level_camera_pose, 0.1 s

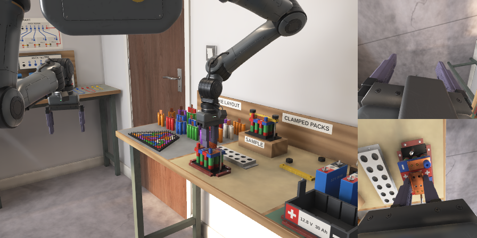R 108 424 1179, 0 100 0, -83 0 -56, 29. L -394 339 1114, 0 100 0, 98 0 18, 94. Base. Camera 523, -1 27 96, 100 2 0
R527606545500600500417500444029 L401585529500600500598500518094 B500500500

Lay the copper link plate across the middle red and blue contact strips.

R527607545500600500418500443020
